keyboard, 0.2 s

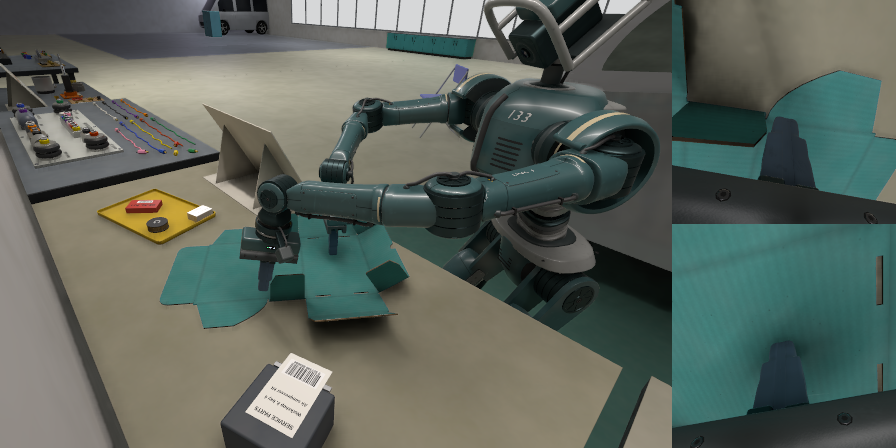R 8 539 781, 0 99 -10, -15 10 98, 0. L -136 495 586, -20 98 -4, -97 -20 -16, 0. Base. Camera 554, 2 51 86, 100 -3 0

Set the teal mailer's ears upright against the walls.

-
